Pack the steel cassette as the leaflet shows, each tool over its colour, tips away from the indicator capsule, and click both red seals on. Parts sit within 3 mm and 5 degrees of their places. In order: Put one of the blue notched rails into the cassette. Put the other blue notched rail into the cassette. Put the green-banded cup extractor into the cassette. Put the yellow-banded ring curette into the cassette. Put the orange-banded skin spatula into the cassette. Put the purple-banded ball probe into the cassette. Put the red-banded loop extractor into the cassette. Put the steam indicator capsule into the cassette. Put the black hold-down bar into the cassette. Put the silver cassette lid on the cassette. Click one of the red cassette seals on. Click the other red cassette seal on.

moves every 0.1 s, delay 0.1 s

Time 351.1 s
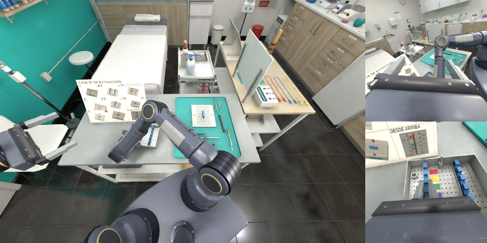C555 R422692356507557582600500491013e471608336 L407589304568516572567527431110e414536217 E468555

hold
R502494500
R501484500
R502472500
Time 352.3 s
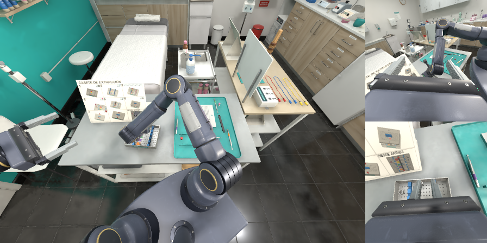C555 R442675366504572569600500494024e496588349 L407589304568515572567527431110e414536217 E468555

R549505521486499501500
R550504522486499500500e562490508
R550504521487499500500e559491503
R550504521488499501500e556492499
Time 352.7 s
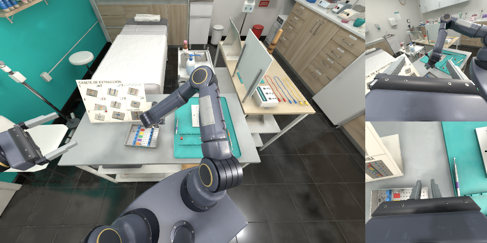C555 R462677375503584554600499495024e520582355 L407589304568516572567527431110e414535217 E468555

R549504521489498501500e552492495
R549504522491498500500e547494493
R548503523493499500500
R549503523495499500500
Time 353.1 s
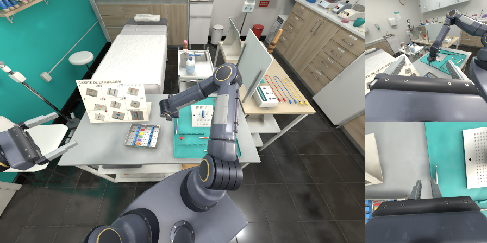C555 R482679384502591541600499498024e542579354 L407589304568516572567527431110e414536217 E468555

R550503524497499500500
R549502524
R550502525501499500500e531499488
R550502524503499500500e530500487
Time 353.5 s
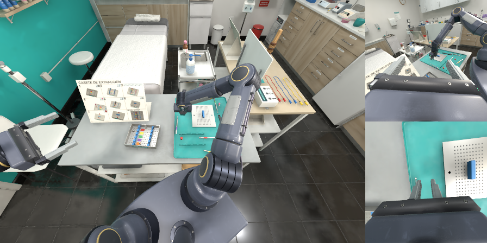C555 R502680395501593537600499499024e556577349 L407589304568516572567527431110e414536217 E468555

R550502525505499500500e527500487
R550501526507499500500e525500487
R549501526509498500500
R549501526510498500500
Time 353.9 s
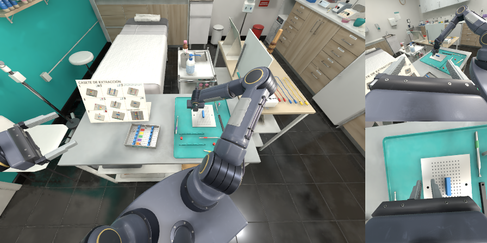C555 R522681405500590544600500501024e568577344 L407589304568516572567527431110e414536217 E468555

R548501525510499500500
R550501526510499500500
R548501526510499500500
R549500526510499500500
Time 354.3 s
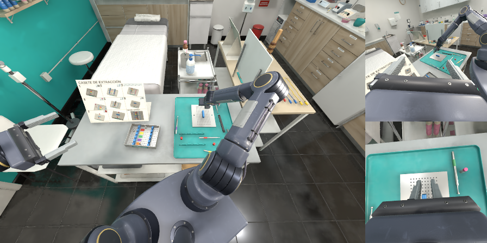C555 R542682416499583556600500503024e576578339 L407589304568516572567527431110e413536217 E468555

R548500525510499501500e524518490
R543500522509499501500
R535500518508499500500
R525499513506499500500
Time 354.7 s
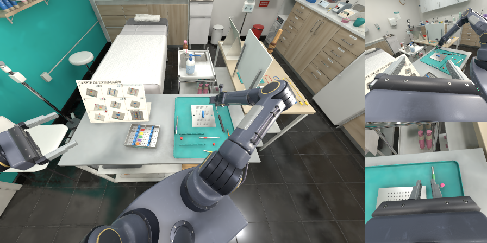C555 R560683427497575566600500504024e584584336 L406589304568516572567527431110e413536217 E468555

R514499507
R506498503502500500500
hold
hold
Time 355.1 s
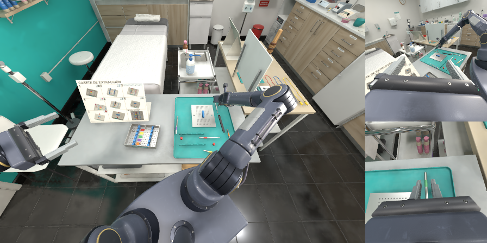C555 R566683430497572569600500505024e587588334 L406589304568516572567527431110e413536217 E468555

hold
R500499499
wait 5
R496508497494499500500e476487516
R498507502492500499500e459478525
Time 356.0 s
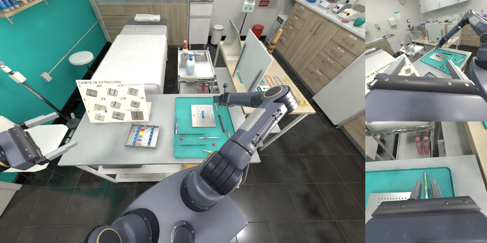C555 R566683430497572569600500505024e588588334 L406589304568516572567527431110e413536217 E468555

R501501509493502498500e473490518
R502501506493502499500e503510502
R499507500491500500500e514521498
R498509501491499501500e511522500
